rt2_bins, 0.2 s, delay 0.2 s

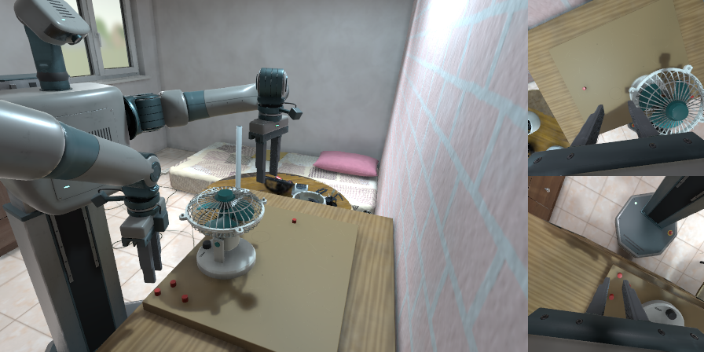R 396 -45 110, 0 -1 -100, -49 87 0, 30. L 491 308 254, -1 -1 -100, -5 -100 1, 56. Base. Camera 889 -386 611, -46 78 -41, 85 52 3

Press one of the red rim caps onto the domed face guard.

0 128 128 125 128 128 128 196 137 159 99 129 129 163 144 128 128 128
